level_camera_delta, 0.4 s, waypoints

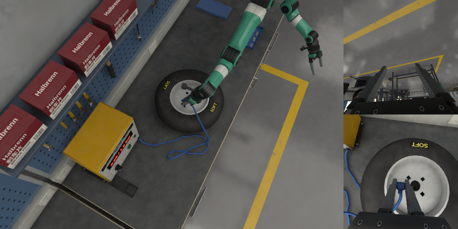R 64 1223 620, -39 90 21, 47 0 88, 21. L 979 1426 967, 45 76 -47, 72 0 70, 80. Base. Camera 2207, 0 91 41, 100 0 0

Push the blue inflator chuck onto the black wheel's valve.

R499505500500500500480 L500500500 B500500500
